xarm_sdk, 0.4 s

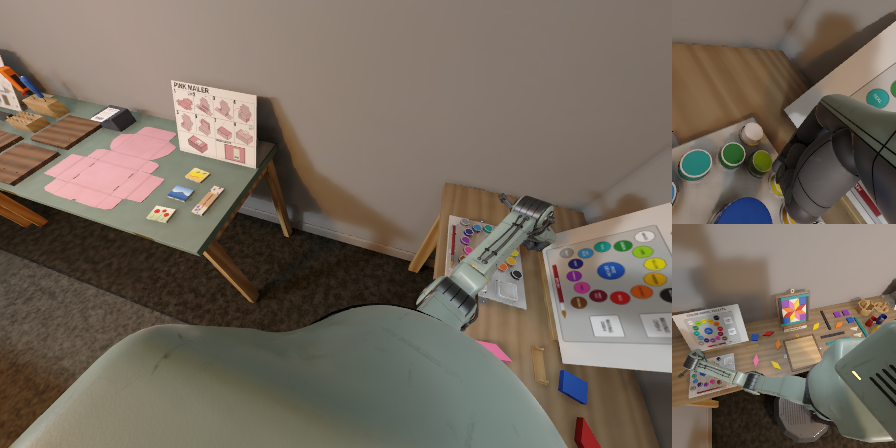R 763 -292 46, 0 0 -100, 62 -78 0, 0, tips 28 53 96, 23 58 149, 8 53 90, -13 48 80. Base. Camera 93 35 765, 49 29 -82, 51 -86 0
arm.set_servo_cartesian([763.0, -292.2, 46.3, -180.0, -0.1, 38.4])
arm.set_gripper_position(0)
arm.move_thumb(27.6, 52.9, 96.4)
arm.move_index(23.1, 58.1, 149.2)
arm.move_middle(7.7, 52.7, 89.7)
arm.move_ring(-13.2, 48.0, 80.1)
base.move(0.0, 0.0, 0.0)

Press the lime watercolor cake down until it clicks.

arm.set_servo_cartesian([779.3, -282.7, 21.6, -179.9, 0.1, 42.2])
arm.move_thumb(27.6, 53.3, 96.0)
arm.move_index(23.2, 56.4, 148.8)
arm.move_middle(7.7, 52.7, 89.6)
arm.move_ring(-13.0, 47.8, 80.0)
base.move(-0.2, 0.0, 0.0)
